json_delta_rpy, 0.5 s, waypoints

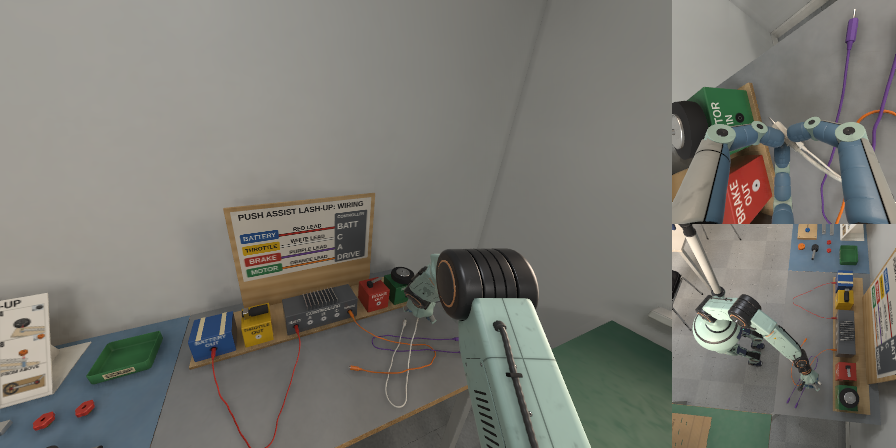R 574 -344 99, 38 -45 -81, -49 64 -59, 8, tips 0 -9 130, 13 5 133, -12 5 133. Base. Head -19 23. Camera 61 179 739, 87 -30 -39, -33 -94 0

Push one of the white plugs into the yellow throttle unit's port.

{"arm": {"position": {"x": -5.0, "y": 11.1, "z": 135.7}, "rotation": {"roll": -6.5, "pitch": -5.6, "yaw": 0.9}, "grip": 0.00, "thumb": {"thumb_x": 0.0, "thumb_y": 0.0, "thumb_z": 1.0}, "index": {"index_x": -14.0, "index_y": -3.0, "index_z": -9.0}, "middle": {"middle_x": 14.0, "middle_y": -2.0, "middle_z": -9.0}}, "base": {"forward": 0.2, "left": 0.0, "turn_left": 0.0}, "head": {"pan": -0.1, "tilt": -0.1}}
